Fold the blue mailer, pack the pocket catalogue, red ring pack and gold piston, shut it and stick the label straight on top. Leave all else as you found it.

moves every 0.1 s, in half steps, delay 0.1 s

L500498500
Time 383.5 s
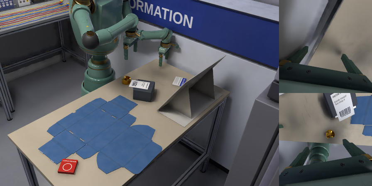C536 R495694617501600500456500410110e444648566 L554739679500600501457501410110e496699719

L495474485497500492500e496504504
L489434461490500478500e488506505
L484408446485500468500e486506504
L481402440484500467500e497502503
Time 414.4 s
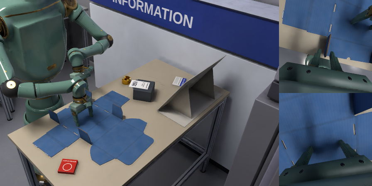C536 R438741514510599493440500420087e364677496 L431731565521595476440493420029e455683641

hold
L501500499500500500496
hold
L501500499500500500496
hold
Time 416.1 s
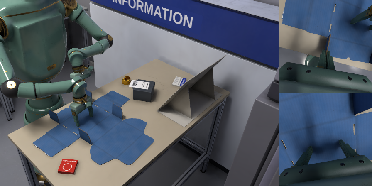C536 R438741514510599493440500420087e364677496 L431730565520595477440493420002e455683641

L542466468510502509500
L549466460508500509505
L553474456506500508500
L553484453506500508505
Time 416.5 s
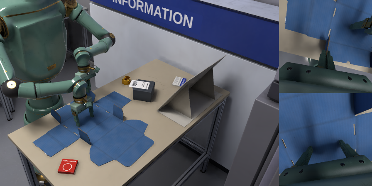C536 R439741514510599492440500420087e365677496 L439725560512598486440496420003e459678635

L555498453506500508500
L554514454506500508500
L551528457506500508500
L545540462505500507505
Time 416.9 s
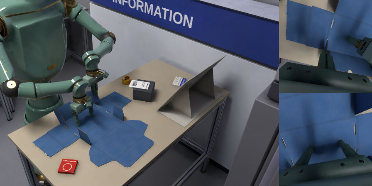C536 R439741514511599492440500420088e365677496 L451726550504600496440499420002e460673624

L538548469502500504500
L528552477
L515544486496500499527
L504528496
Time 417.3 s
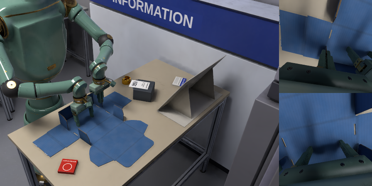C536 R439741514511599492440500420087e365677496 L457733545502600499440500420018e457674618

hold
hold
L509472492
L526422480
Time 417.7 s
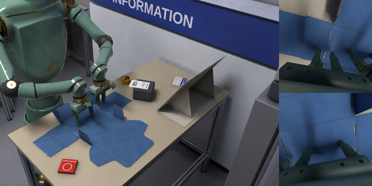C536 R439741514511599492440500420087e365677496 L457734545502600497440498420030e456675619

L554410460494500495500
L586446437485500490500
L609478423481500486500
L616492418479498481500
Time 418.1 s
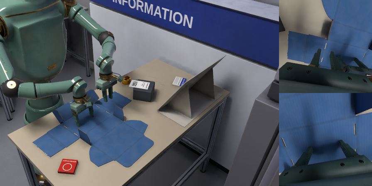C536 R439741514511599492440500420087e365677496 L471720535507599489440495420030e459667613

L591496437482498484500
L544498469
L512500492497500495500
hold
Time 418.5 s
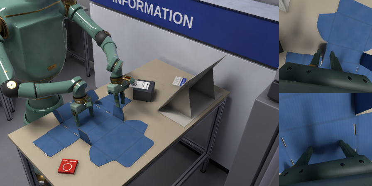C536 R439741514510599492440500420087e365677496 L486719524514597480440493420030e456662603

hold
L506544490500504500500
L513580482500508500500
L508560485
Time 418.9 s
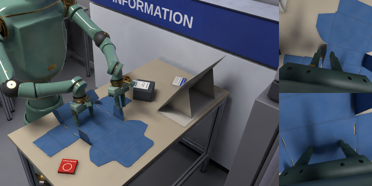C536 R439741514510599492440500420087e365677496 L488728522514597480438493422030e451663599

L503520494499502499500
hold
L500500500500500500496
hold
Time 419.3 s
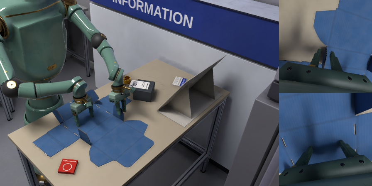C536 R439741514511599492440500420087e365677496 L488730522514597479437493422030e450663597

L500500500500500500496
hold
L500502500500500500496
hold
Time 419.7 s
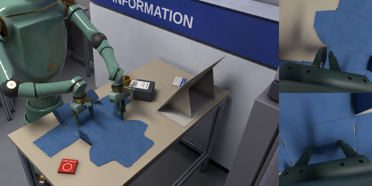C536 R439741514510599492440500420087e365677496 L488730522514597479437493422019e450663597

L501500499500500500496
hold
L500500500500500500496
hold
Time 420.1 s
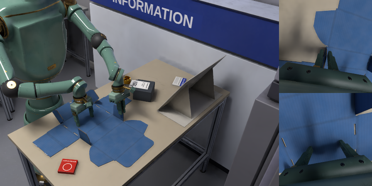C536 R439741514510599492440500420087e365677496 L488731522514597479437493422011e450663597

L500500500500500500497
hold
L500500500500500500497
hold
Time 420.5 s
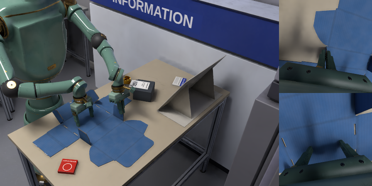C536 R439741514511599492440500420087e365677496 L488731521514597479437492422003e450663597

L499498501
L485484514500500497500
L469468526501500496500
L457464534501502496505
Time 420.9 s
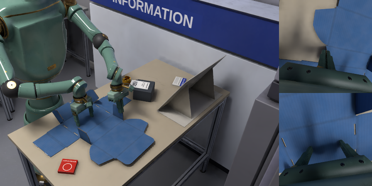C536 R439741515510599493441500419087e365677496 L486729523517596479438494422003e452665601

L450470535503502500505
L445482534501502501500
L445492534501502501500
L442504534501504501500e509514538
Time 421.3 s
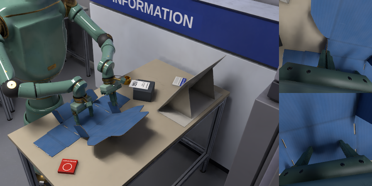C536 R438741515510599493441500419087e365677496 L477724531522595478438496421003e457671614

L444516533503504500500
L448530531503502503500
L453540528503502503500
L460548524
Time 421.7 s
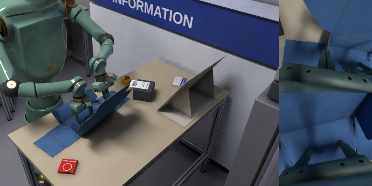C536 R438741515510599493441500419087e365677496 L466727540525594478438499422003e457675623

L473546516
L483534507
L493522499
hold
